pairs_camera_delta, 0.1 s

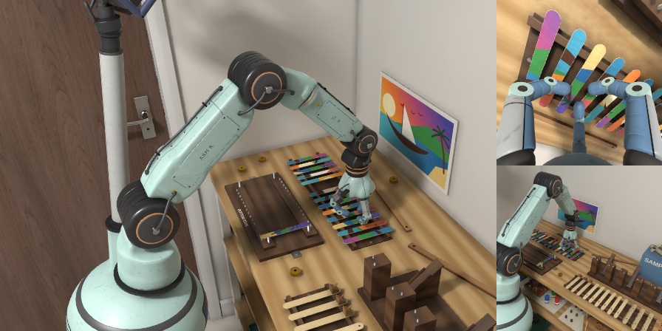R 300 142 1370, 9 84 54, -30 -49 82, 30, tips 0 -23 133, 20 11 132, -20 11 133. Base. Camera 1691, -10 -84 -54

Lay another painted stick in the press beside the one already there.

position x=+1 y=+4 z=+3 grip=-1 thumb thumb_x=+0 thumb_y=+1 thumb_z=+0 index index_x=+1 index_y=+1 index_z=+0 middle middle_x=+0 middle_y=+0 middle_z=+0 | base forward=+0 left=+0 turn_left=+0.0
